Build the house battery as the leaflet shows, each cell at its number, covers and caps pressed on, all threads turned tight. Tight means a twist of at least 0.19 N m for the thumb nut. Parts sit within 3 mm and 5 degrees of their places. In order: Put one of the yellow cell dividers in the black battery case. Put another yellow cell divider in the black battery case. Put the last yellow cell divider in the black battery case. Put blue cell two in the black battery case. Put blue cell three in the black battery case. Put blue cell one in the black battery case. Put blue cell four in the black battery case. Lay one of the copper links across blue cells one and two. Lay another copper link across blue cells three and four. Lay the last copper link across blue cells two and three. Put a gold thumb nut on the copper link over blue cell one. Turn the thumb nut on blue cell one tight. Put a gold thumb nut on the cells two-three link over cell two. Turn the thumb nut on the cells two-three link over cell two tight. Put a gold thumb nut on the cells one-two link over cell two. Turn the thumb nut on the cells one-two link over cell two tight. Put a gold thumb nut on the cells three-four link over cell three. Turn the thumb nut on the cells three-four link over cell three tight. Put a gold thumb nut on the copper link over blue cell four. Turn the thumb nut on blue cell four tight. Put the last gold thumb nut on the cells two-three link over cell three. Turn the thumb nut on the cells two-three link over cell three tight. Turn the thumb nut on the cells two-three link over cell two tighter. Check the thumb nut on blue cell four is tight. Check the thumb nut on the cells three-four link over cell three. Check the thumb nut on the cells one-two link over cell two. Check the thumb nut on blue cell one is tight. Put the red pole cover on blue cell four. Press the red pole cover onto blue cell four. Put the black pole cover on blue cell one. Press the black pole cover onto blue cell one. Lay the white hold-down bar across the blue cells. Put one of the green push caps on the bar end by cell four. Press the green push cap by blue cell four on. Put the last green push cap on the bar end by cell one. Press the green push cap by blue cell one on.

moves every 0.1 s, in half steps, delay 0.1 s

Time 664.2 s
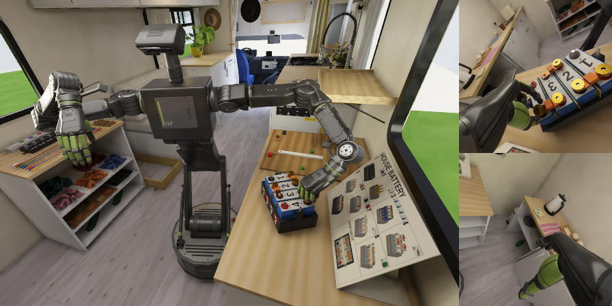C534 R380581395500600500531500405096t515488623i521606624m504606625r487607622l472604602e314572446 L566643390501600500599499517012t507472625i523435625m507456570r490458561l479460557e572566456

Lt509499499i493502499
Lt504491498i498510498
Lt502485497i501515497
Lt498485497i502515497
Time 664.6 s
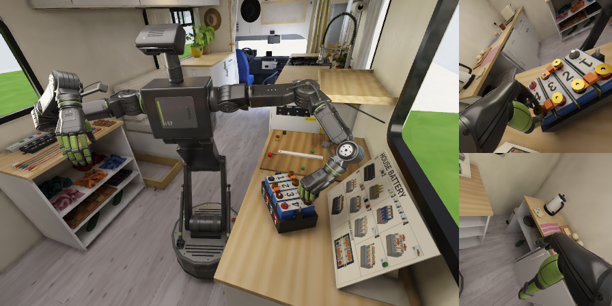C534 R380581395500600500531500405096t515488623i521606624m504606625r487607622l472604602e314572446 L566643389501600500599499517010t516471624i516437625m507456570r490458561l479460557e572566455

Li502514496
Lt498486496i503514495
Lt497485496i503514495
Li504514495
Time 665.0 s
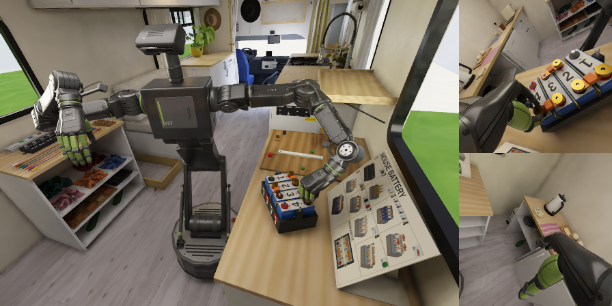C534 R380581395500600500531500405096t515488623i521606624m504606625r487607622l472604602e314572446 L566643390501600500599499517009t514471624i517438625m507456570r490458561l479460557e572566456

Lt498483496
Lt499483496i503515495
Lt500482497i501515496
Li500516496
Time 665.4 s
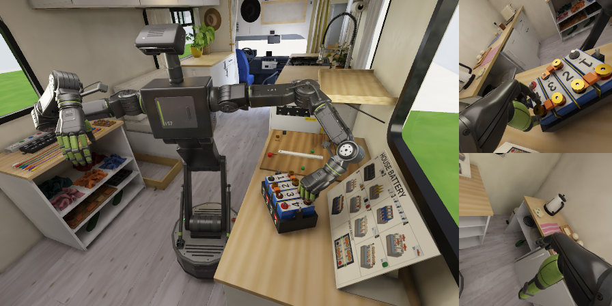C534 R380581395500600500531500405096t515488623i521606624m504606625r487607622l472604602e314572446 L566643389501600500599499517007t508469624i524440625m507456570r490458561l479460557e572566456

Lt496496500i502503500
Lt495498499i503500499
Lt495500499i504498499
Lt499502499i502497499
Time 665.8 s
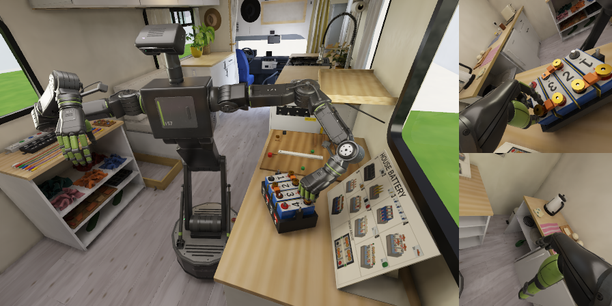C534 R380581395500600500531500405096t515488623i521606624m504606625r487607622l472604602e314572446 L566643389501600500599499517004t501467624i529441625m507456570r490458561l479460557e572566456

Lt504506500i496494500
Lt511507500i490493500
Lt514506500i487494500
Lt511501500i490499500
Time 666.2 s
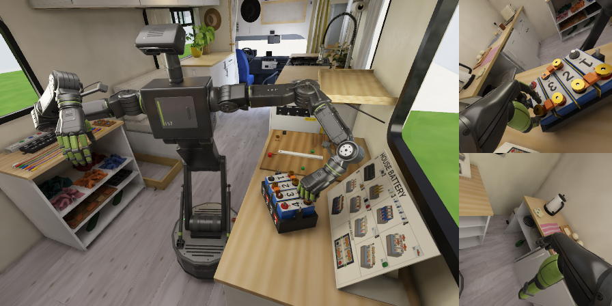C534 R380581395500600500531500405096t515488623i521606624m504606625r487607622l472604602e314572446 L566643389501600500599499517013t508473624i523435625m507456570r490458561l479460557e572566456

Lt506494499i496506499
Lt503487498i500513498
Lt501484497i501515497
Lt498486497i502514497
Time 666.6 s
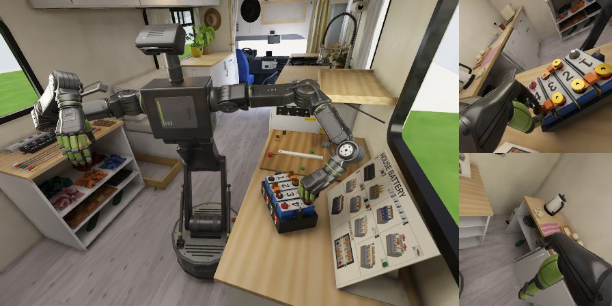C534 R380581395500600500531500405096t515488623i521606624m504606625r487607622l472604602e314572446 L566643389501600500599499517010t516471624i516437625m507456570r490458561l479460557e572566455

Lt498486496i503514496
Lt498485496
Lt497485496i503514495
Lt497484496i503515495
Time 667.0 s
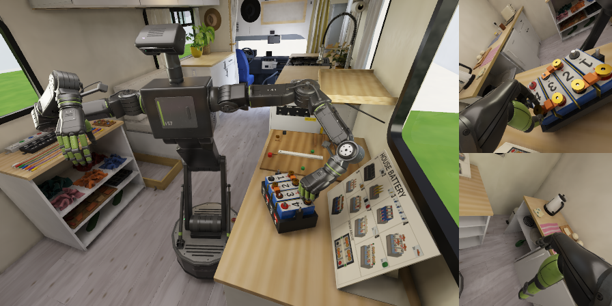C534 R380581395500600500531500405096t515488623i521606624m504606625r487607622l472604602e314572446 L566643389501600500599499517009t513471624i518438625m507456570r490458561l479460557e572566455

Lt498483496i504515495
Lt499482497i503516496
Lt501482497
Li498515495
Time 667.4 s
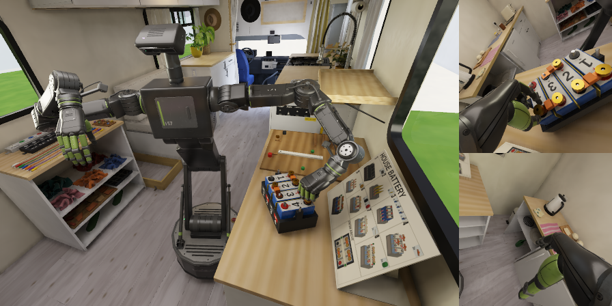C534 R380581395500600500531500405096t515488623i521606624m504606625r487607622l472604602e314572446 L566643390501600500599499517005t505468624i526441626m507456570r490458561l479460557e572566456

Lt496497499i502501499
Lt495500499i504498499
Lt496501500i503497500
Lt501504500i498495500
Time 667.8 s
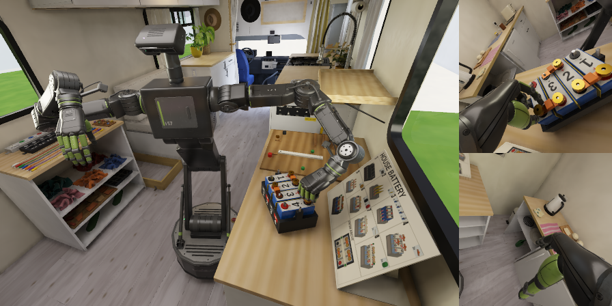C534 R380581395500600500531500405096t515488623i521606624m504606625r487607622l472604602e314572446 L566643389501600500599499517004t500467624i530441625m507456570r490458561l479460557e572566455

Lt508507500i492493500
Lt514507500i488493500
Lt513503500i489497500
Lt508497499i494503499
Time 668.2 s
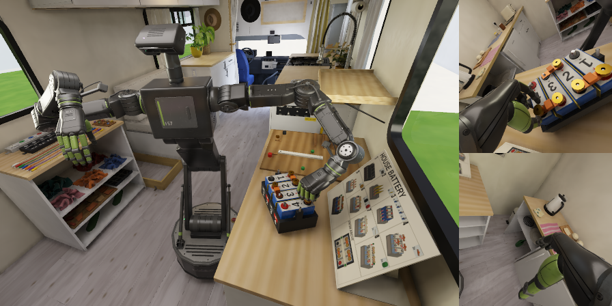C534 R380581395500600500531500405096t515488623i521606624m504606625r487607622l472604602e314572446 L566643390501600500599499517014t511474624i520434625m507456570r490458561l479460557e572566456

Lt503489498i498511498
Lt502485497i501515497
Lt498485497i502515497
hold
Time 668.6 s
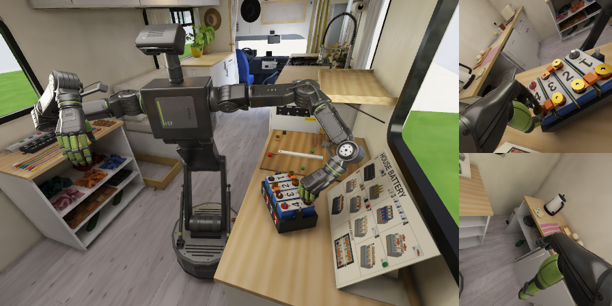C534 R380581395500600500531500405096t515488623i521606624m504606625r487607622l472604602e314572446 L566643390501600500599499517010t515472624i516437625m507456570r490458561l479460557e572566456

Lt497485496i503514495
Lt498484496i503515495
Lt498483496i504515495
L498498501t498483496
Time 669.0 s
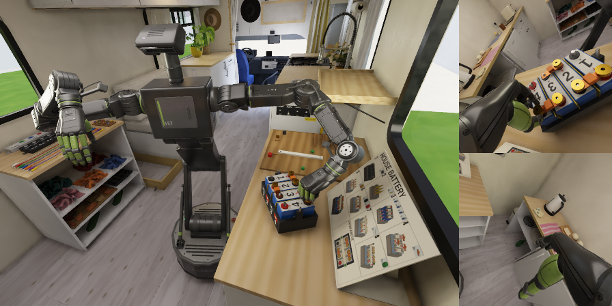C534 R380581395500600500531500405096t515488623i521606624m504606625r487607622l472604602e314572446 L566643390501600500599499517010t512471624i519438625m507456570r490458561l479460557e572566456

Lt498482496i502516495
Lt500482496i501516495
Lt502482497
Lt497497500i503502500
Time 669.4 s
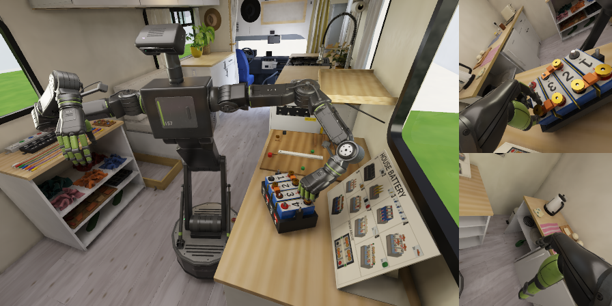C534 R380581395500600500531500405096t515488623i521606624m504606625r487607622l472604602e314572446 L566643390501600500599499517003t504467624i527442625m507456570r490458561l479460557e572566455

Lt496500500i503499500
Lt496501500i504498500
Lt500503500i501496500
Lt506506500i495493500
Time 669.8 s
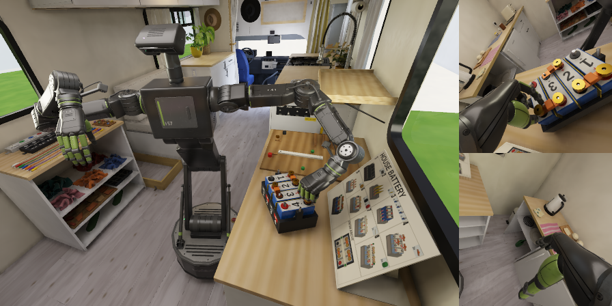C534 R380581395500600500531500405096t515488623i521606624m504606625r487607622l472604602e314572446 L565643389501600500599499517004t500467624i530441625m507456570r490458561l479460557e572566455

Lt512507500i489492500
Lt513506500i487495500
Lt509501499i491500499
Lt505493498i496508498
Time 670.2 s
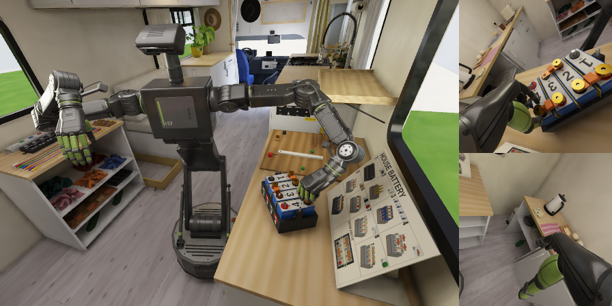C534 R380581395500600500531500405096t515488623i521606624m504606625r487607622l472604602e314572446 L566643389501600500599499517015t514474624i517433625m507456570r490458561l479460557e572566455

Lt502486497i500514497
Lt502485497i502515497
Lt498486497
Li503514496
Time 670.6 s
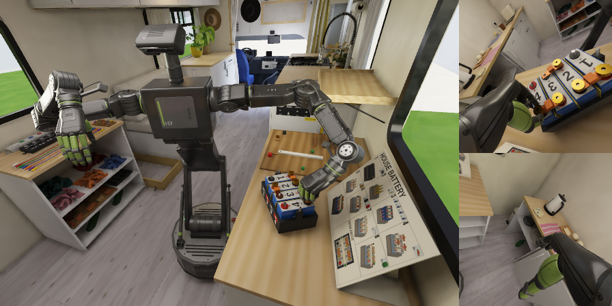C534 R380581395500600500531500405096t515488623i521606624m504606625r487607622l472604602e314572446 L566643389501600500599499517010t516471624i516438625m507456570r490458561l479460557e572566455

Lt497485497i504514496
Lt498484496
Lt498483496i503514495
Li502515495
